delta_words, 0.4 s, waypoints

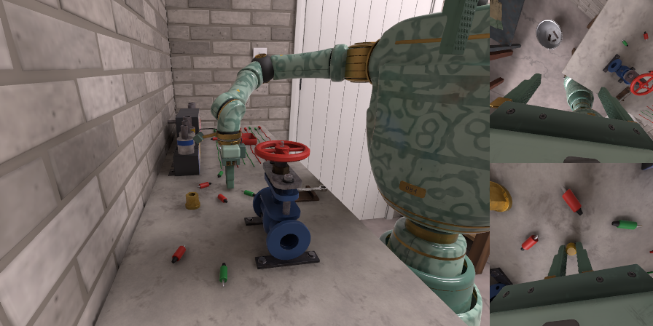R -44 314 680, 0 100 0, -16 0 99, 19. L 198 -22 174, 0 100 0, -48 0 87, 110. Base. Camera 334, 0 35 94, 100 0 0

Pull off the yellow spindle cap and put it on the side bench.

R down 6 tipaway 0 close 10 L right 0 B500500500
